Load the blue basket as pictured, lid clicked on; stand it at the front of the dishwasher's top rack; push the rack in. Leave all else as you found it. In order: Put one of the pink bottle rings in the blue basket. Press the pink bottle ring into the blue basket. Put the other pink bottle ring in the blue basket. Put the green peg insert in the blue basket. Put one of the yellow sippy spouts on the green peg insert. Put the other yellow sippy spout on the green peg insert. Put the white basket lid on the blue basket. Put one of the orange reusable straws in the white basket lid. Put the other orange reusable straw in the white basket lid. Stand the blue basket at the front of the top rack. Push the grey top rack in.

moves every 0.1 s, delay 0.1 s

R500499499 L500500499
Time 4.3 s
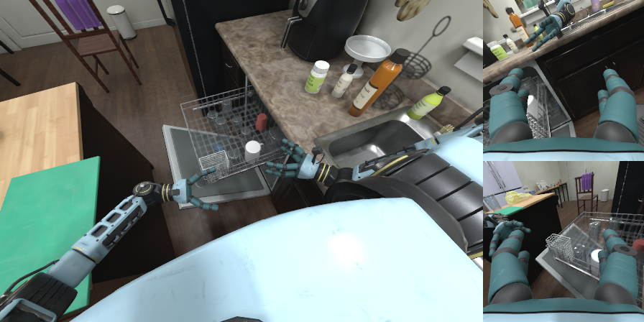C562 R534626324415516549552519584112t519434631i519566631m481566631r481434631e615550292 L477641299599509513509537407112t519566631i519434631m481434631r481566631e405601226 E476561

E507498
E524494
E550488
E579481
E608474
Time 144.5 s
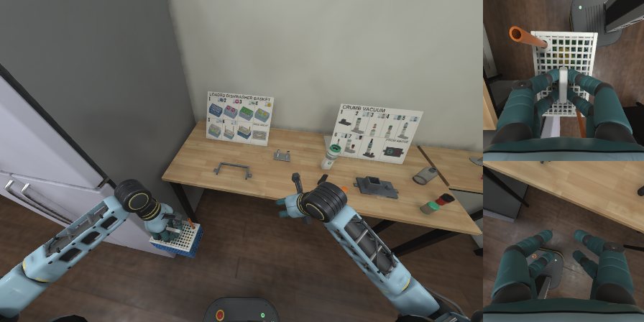C547 R543633320491590542598500521030t519477631i519523631m481523631r481477631e595612244 L442648304518598496480500402005t519510630i519489631m481489631r481510631e390596242 E500547

hold
hold
hold
hold
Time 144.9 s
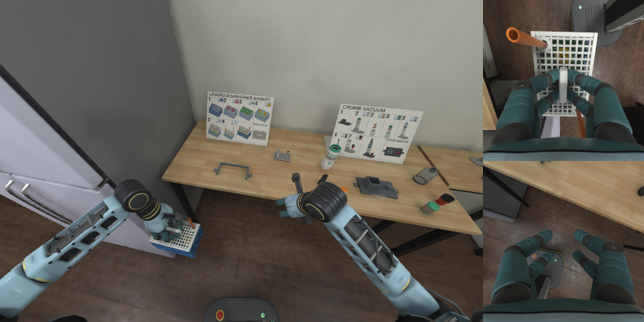C547 R543633320491590542598500521030t519477631i519523631m481523631r481477631e595612244 L442648304518598496480500402005t519510630i519489631m481489631r481510631e390596242 E500547

hold
R504491507503500501500 L502495501500488500500
R507482516505500501500 L503492502500476500500
R509475522507500501500 L504490503500467500500
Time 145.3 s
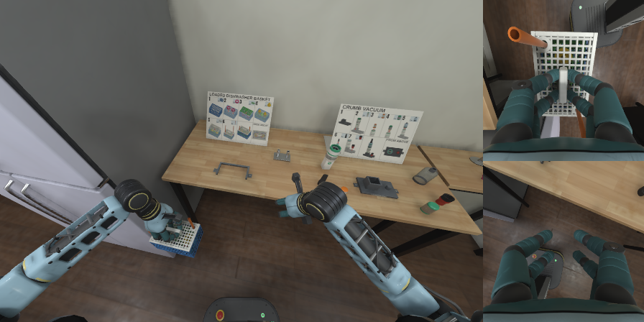C547 R543632320491590542598500521030t519477631i519523631m481523631r481477631e595612244 L442647304519598497483500401005t519510630i519489631m481489631r481510631e391596242 E500547

R510474524507500501500 L505490503500464500500
R510473524508500501500 L505489504500463500500
R510473524508500502500 L505489504500463500500
R509473524508500502500 L505489504500463500500
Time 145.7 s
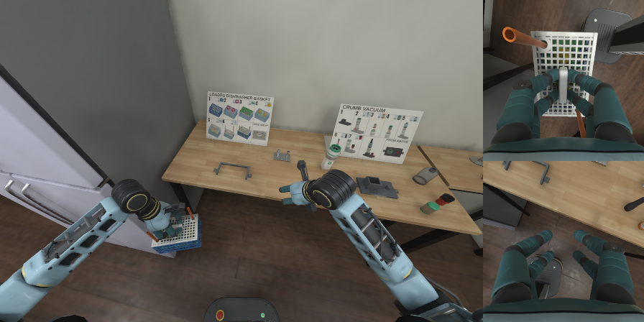C547 R546624329489586549598500521030t519477631i519523631m481523631r481477631e596611249 L444644306518598504523500403005t519510630i519489631m481489631r481510631e392598240 E500547

R510474524508500502500 L505489504501463500500
R510474524508500501500 L505489503500463500500
R510474523508500501500 L506489504500463500500
R508477520507500501500 L505489504500464501500
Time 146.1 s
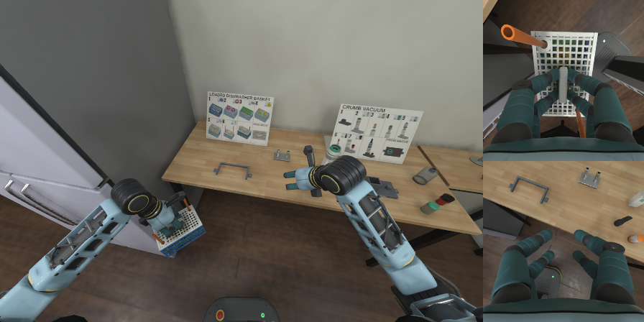C547 R549615337487581557598500521030t519477631i519523631m481523631r481477631e596609254 L445641308515598512563500422005t519510630i519489631m481489631r481510631e396602239 E500547

R507481516506500501500 L505489504500464501500
R504487510 L505489504500464501500
R503492505 L505489504501464500500
L505490503501468500500e515509509
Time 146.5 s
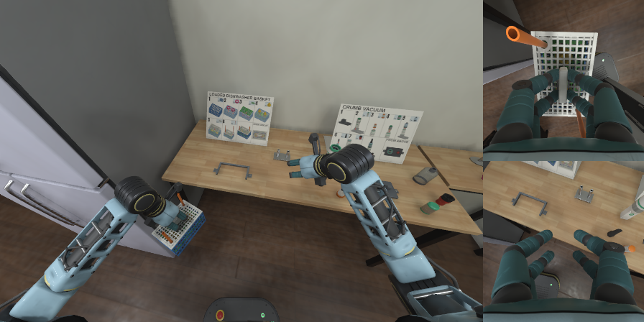C547 R551608344487577562598500521030t519477631i519523631m481523631r481477631e595608258 L447637309508598516589500455005t518510630i519489631m481489631r481510631e402607240 E500547

R501498500501500500500 L504492502501475500500e506503510
Re503498500 L503494501500483500500e499498510
L501496500500490500500e496496508
Lt500475485i500541465r500461470e497496505
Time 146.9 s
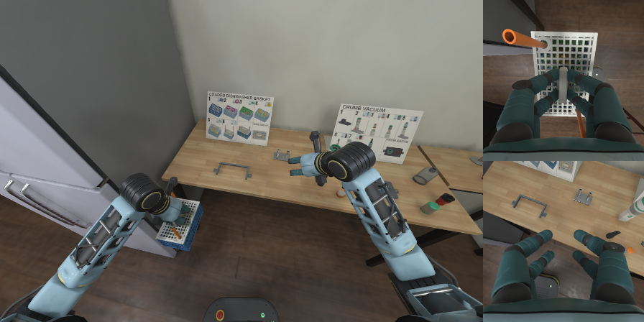C547 R551607345486577563598500521030t519477631i519523631m481523631r481477631e595608258 L448635311503598519599500486005t518510630i519489631m481489631r481510631e405609243 E500547

L500498499
hold
hold
E502500
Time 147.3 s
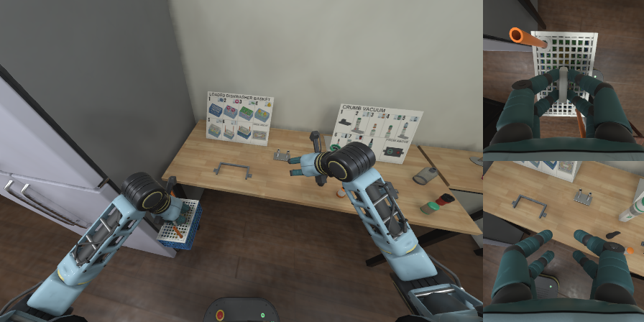C547 R551607345487577563598500521030t519477631i519523631m481523631r481477631e596607258 L448635311502598519600500490005t518510630i519489630m481489631r481510631e404609244 E500547

E519502
E545504
E570506
E577506
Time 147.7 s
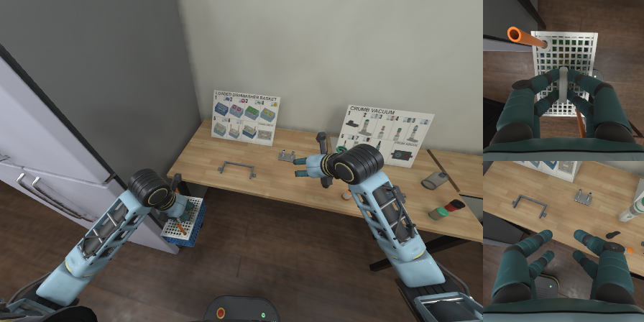C548 R559607341491577564599500515030t519477631i519523631m481523631r481477631e598607252 L453634314503598518599500484005t518510630i519489630m481489631r481510631e405608250 E504547

E560505
hold
hold
hold
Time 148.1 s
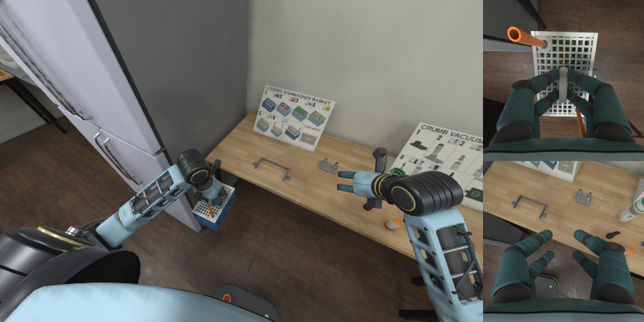C549 R586607322508577564599500488030t519477631i519523631m481523631r481477631e600607226 L478634325508598517591500458005t518510630i519489630m481489631r481510631e414608275 E519549

hold
hold
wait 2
B499502502
B497507508
